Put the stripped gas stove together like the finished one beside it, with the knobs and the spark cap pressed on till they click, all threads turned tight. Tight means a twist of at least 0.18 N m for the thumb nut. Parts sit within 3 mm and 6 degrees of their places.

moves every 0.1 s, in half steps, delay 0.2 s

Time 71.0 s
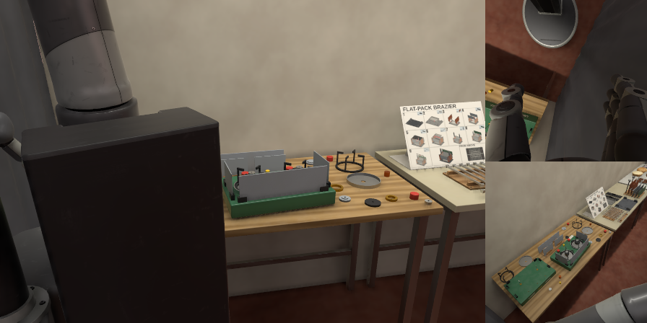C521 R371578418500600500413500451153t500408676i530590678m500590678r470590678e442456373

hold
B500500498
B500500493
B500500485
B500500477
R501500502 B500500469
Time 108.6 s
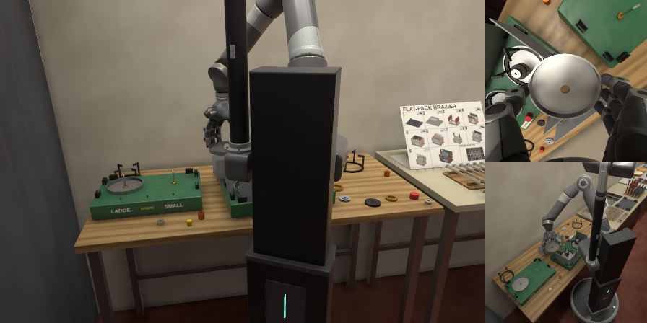C521 R478611585500600500427500568134t500419675i530570678m500576678r470569678e540473549

R392512486501502502500
R394516488
R394522486e431546526
R396528487
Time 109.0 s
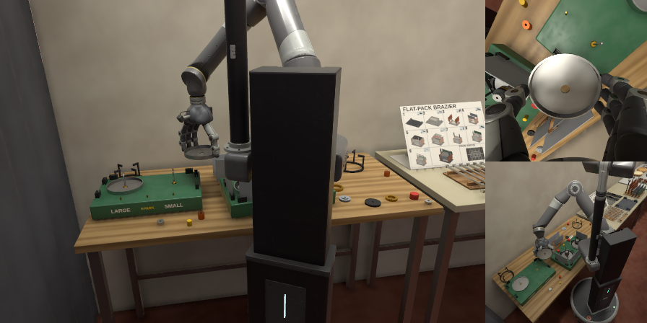C521 R454614582500600500427500568134t500419675i530570678m500576678r470569678e525480555

R412544490
R438568492
R466576495
R489566499
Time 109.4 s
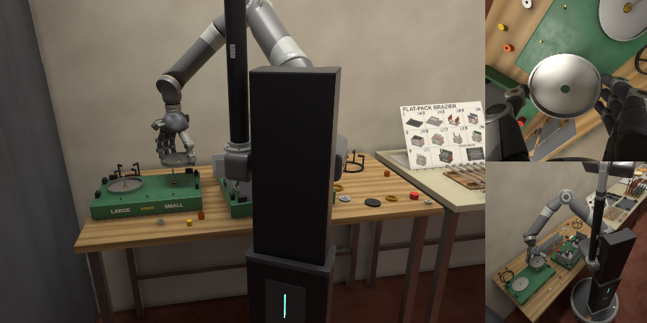C521 R432621579500600500427501569134t500419675i530570678m500576678r470569678e508492560

R501548502501500502500
R502530499
R502518499
hold
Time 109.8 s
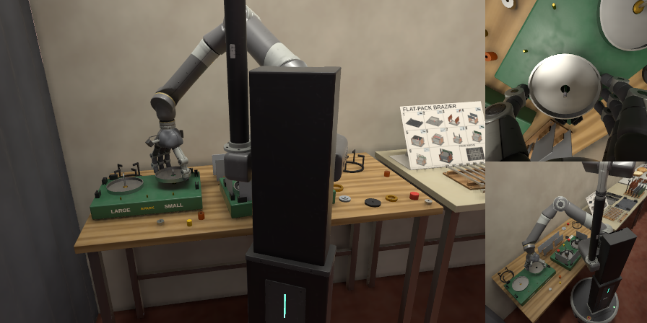C521 R427635579500600500427500569134t500419675i530570678m500576678r470569678e500501564

hold
hold
hold
R500502500
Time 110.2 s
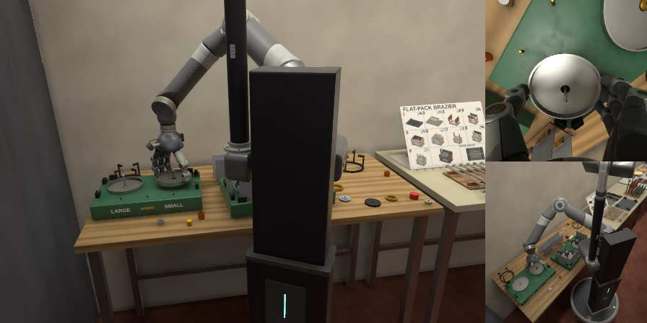C521 R427638579500600500427500569134t500419676i530570678m500576678r470569678e500503564

R500504500503500501500
R500508500
R502510499
R500512500
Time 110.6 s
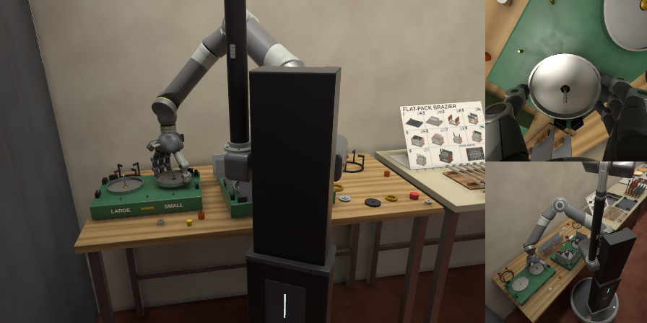C521 R427639579499600501427499568134t500419675i530570678m500576678r470569678e499503564

R500512500
R500510500
R502508499
R502504499
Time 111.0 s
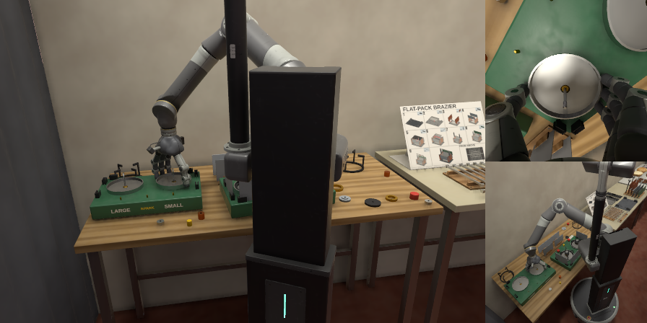C521 R427641579499600501427499569134t500419675i530570678m500576678r470569678e499504564

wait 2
Rt500510503i500495501m500497501r500495501
Rt500500499i500500501m500500501r500500501
Rt500498500i500501500m500502500r500501500
R500496500t500497500i500502500m500503500r500502500
R500488500t500497501i500504500m500504500r500503500
R500478500t500494500i500511500m500508500r500512500
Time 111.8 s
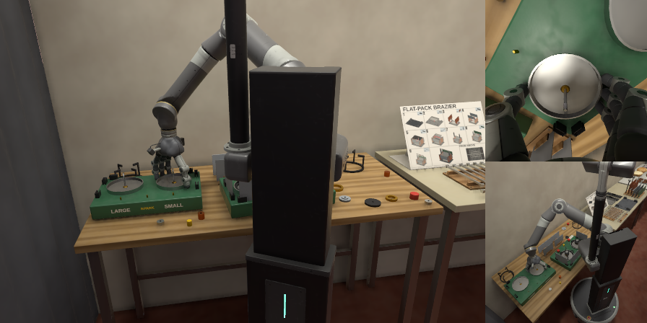C521 R427642579499600501427499569138t500417675i530572678m500578679r470571678e498505565

R502468499t500491500i500511501m500509500r500512501
R502464499t500494500i500511500m500507500r500512500
R500476500i500507500m500502500r500507500
Rt500501501
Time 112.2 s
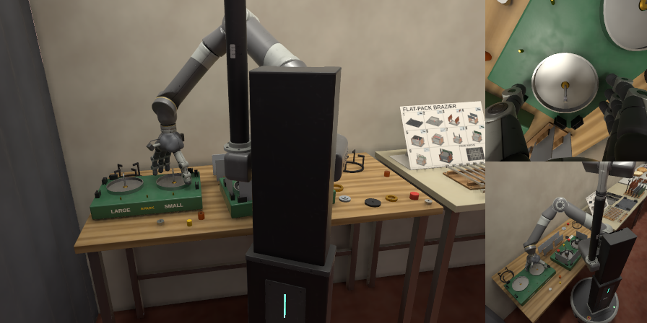C521 R427637579499600501427499569153t500409675i530583678m500588678r470583679e500502564

hold
hold
hold
Ri500506498m500501500r500506497
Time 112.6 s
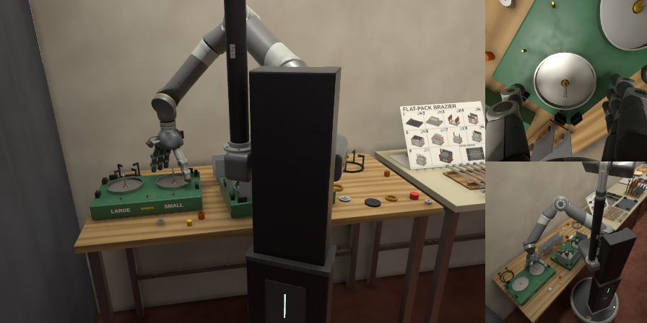C521 R427635579499600501427499569153t500409676i530589678m500588678r470588678e501500563

Rt500499500i500518492r500517492
Ri500520490m500502500r500522489
Rt500498500i500523486r500525486
Rt500499500i500516489r500519487
Ri500514490r500514489
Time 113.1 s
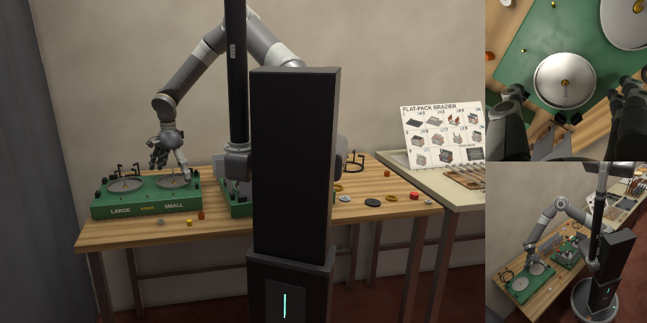C521 R427635579499600501427499569153t500408676i530605671m500590678r470606670e501500563

Ri500509494r500508493
Ri500506495
R500498500t500504500i500503497m500496500
R500488500t500512500i500502498m500488500
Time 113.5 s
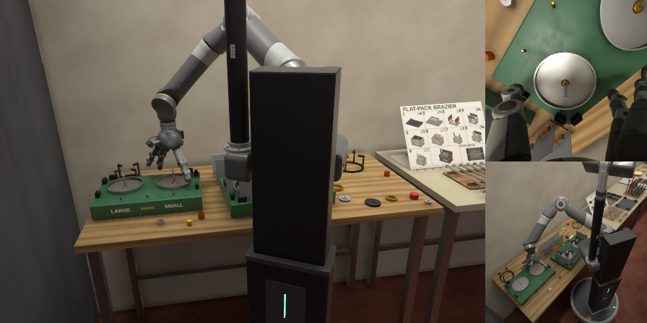C521 R427635579499600501427499569153t500407676i530623659m500590678r470624658e500500563

R501474497500504500500
R505460490500528500500t500510499m500490499e514472487
R511452475500556500500t500508499m500490499
R521456450500566500500t500507500m500489500
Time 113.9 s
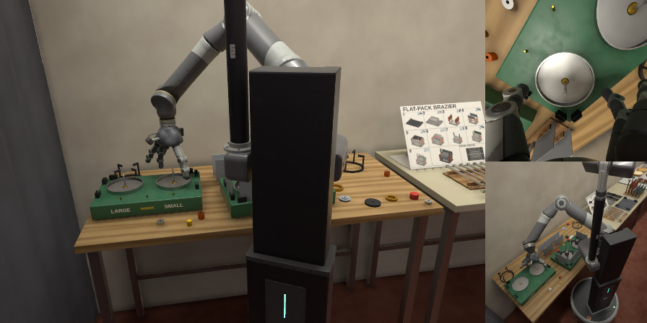C521 R427631579499600501430499571138t500418677i530625657m500579679r470624657e501499562

R529468429500568500500t500507500m500488500
R533480419502568499500t500507500m500488500
R534490414502568499500t500507500m500488500
R534500414500568500500t500507500m500488500
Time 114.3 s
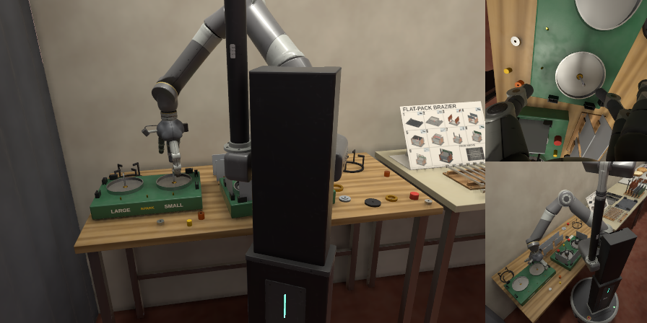C521 R432623567499600502474498596117t500426676i530625656m500566678r470624657e504487553

R532506415500568500500t500508499m500488500
R533510417500566500500t500509499m500488500
R533516417499566498500t500509500m500488500
R533526419499568498500t500509500m500488500
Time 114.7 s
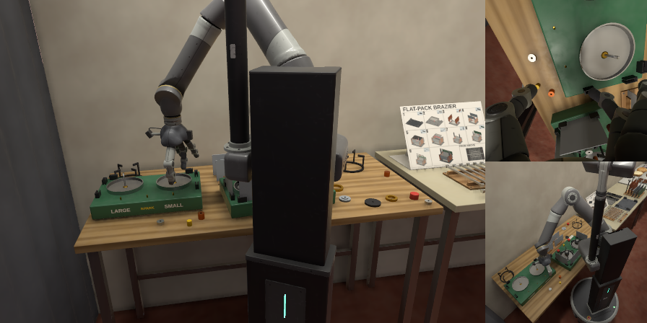C521 R440623548500600503525497597094t500434676i530625656m500552678r470624657e502478539

R531536424502568499500t500510500m500488500e470498455
R527548430502568499500t500510500m500488500e459510459
R524558439499568498500t500510500m500488500e447520461
R515566459499568498500t500512500m500495500e436530461
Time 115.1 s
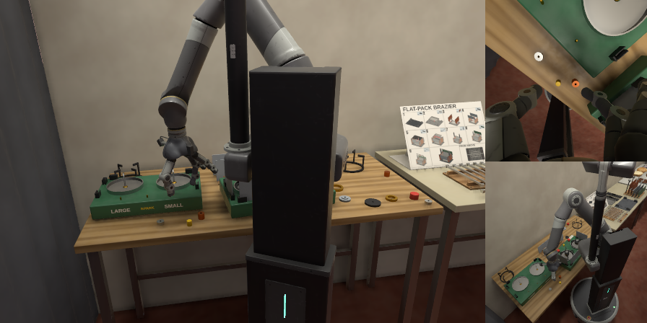C521 R446630530502600503570496571070t500444676i530625656m500538678r470624657e496475528

R508568480500562500500t500512500m500495500e433538459
R504554492500538500500t500512500m500496500e448534467
R501536497t500512500e466524482
R500516500t500512500
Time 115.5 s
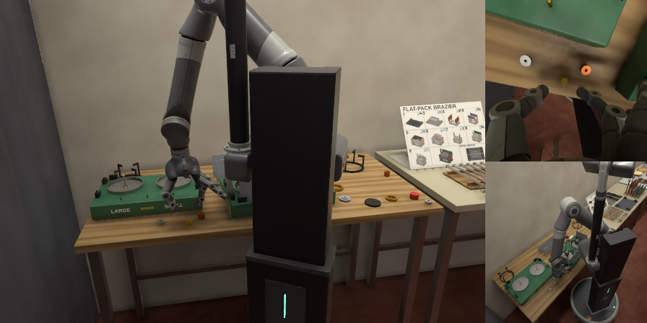C521 R449645522504600501596496529047t500458676i530625656m500528678r470624657e480483517

R501504502t500504499i500499501m500494498
Rt500513496i500495504m500478492r500495504
Rt500503500i500500501m500499500r500501500
R500502500t500511498i500497503m500489497r500497503
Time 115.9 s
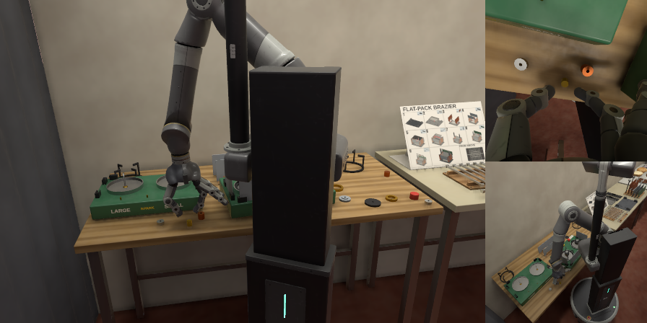C521 R449647523504600501596496529034t500467676i530624657m500524677r470624657e478485517

R500510500t500498501i500502498m500510503r500503498
R499520498500502500500t500500501m500509502
R501524497i500502498m500511503
R502524499t500499501e479518488
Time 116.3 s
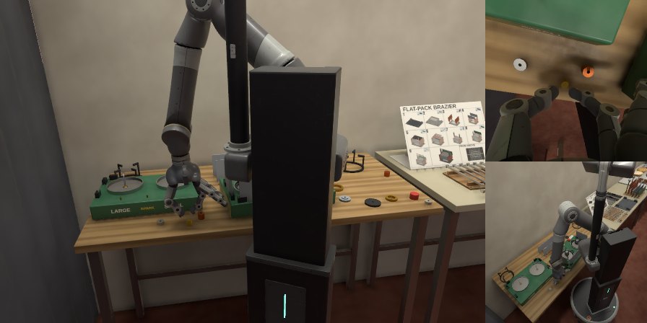C521 R449649523504600501596496529020t500474675i530623659m500517676r470624658e478486517

R500524500e479518488
R500524500e482520496
R501520502e487516500
R503516501e490512501
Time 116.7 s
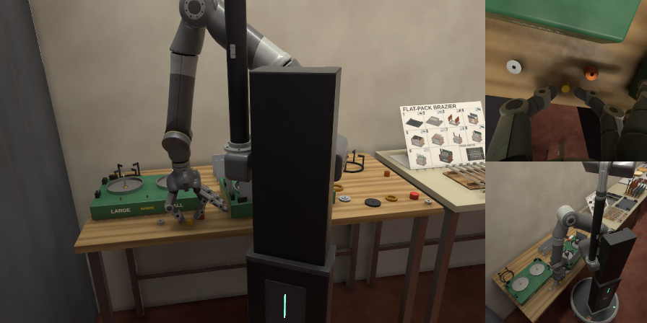C521 R449655522504600501596496528031t500472676i530625657m500525678r470625657e472491515

R500508500e494506500
Re497502499
hold
hold
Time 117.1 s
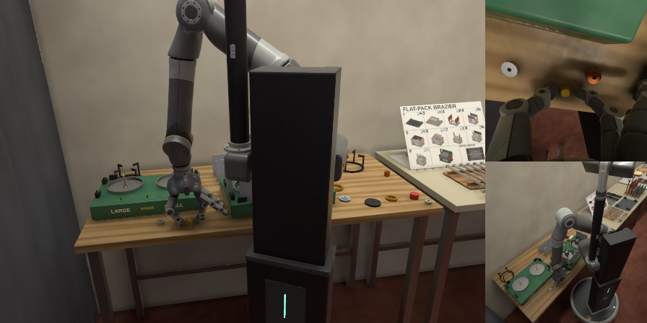C521 R449657522504600501596496528031t500472676i530625657m500526678r470625657e471493516

Rt500505500m500495500
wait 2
Rt500505500m500495500
Rt500505500m500495500
hold
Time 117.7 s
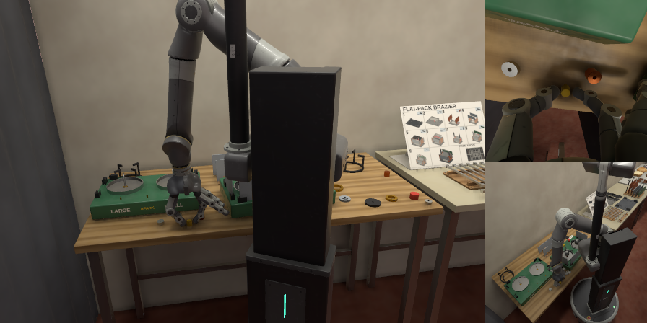C521 R449657522504600501596496528022t500476676i530625657m500521678r470625657e471493515

Rt500504500m500495500
Rt500505498i500499501m500491497r500499501
Rt500518492i500495504m500471486r500496503
Rt500530484i500493506m500455471r500493506
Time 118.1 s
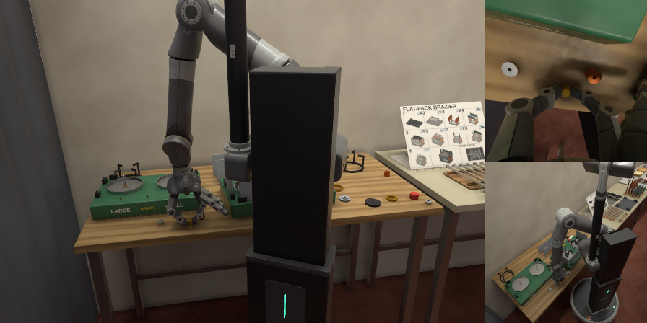C521 R449657522504600501596496528014t500480676i530624657m500517678r470625657e471493515

R502496499t500534481i500492506m500451466r500492506
R502488499t500534481i500492506m500451466r500492506
R500476500500498500500i500492506r500492506
R496466501500492500500i500492505r500492505
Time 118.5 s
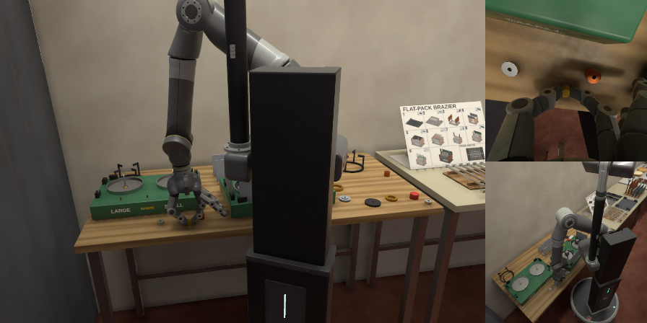C521 R450657522504600501596496528010t500482675i530617663m500515677r470618663e471492515

R489450506500488500500i500492505r500492505e535464503
R477430514500488500500t500533482i500492505r500492505e548456509
R462424524500488500500i500492505r500492505e546460512
R448434533500488500500i500492504r500492505e532476514
